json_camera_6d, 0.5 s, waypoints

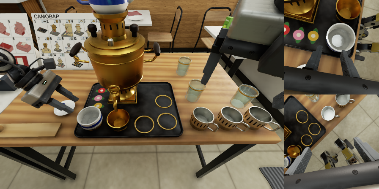R 164 -12 205, 13 51 85, 85 38 -36, 98. L -251 35 442, 54 57 62, 4 72 -69, 42. Base. Head 0 46. Camera 440, 0 -69 -72
{"right": {"position": [0.164, -0.012, 0.205], "rotation": [0.504, -0.771, 0.389, 0.854, 0.376, -0.360], "gripper": 0.098}, "left": {"position": [-0.251, 0.035, 0.442], "rotation": [0.839, -0.398, -0.370, 0.038, 0.722, -0.691], "gripper": 0.042}, "base": [0.000, 0.000, 0.000], "head": [-0.001, 0.804]}

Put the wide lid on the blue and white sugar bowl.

{"right": {"position": [0.164, -0.012, 0.205], "rotation": [0.504, -0.771, 0.390, 0.854, 0.376, -0.360], "gripper": 0.098}, "left": {"position": [-0.348, 0.005, 0.487], "rotation": [0.964, -0.200, -0.177, 0.021, 0.717, -0.697], "gripper": 0.042}, "base": [0.000, 0.000, 0.000], "head": [-0.002, 0.803]}
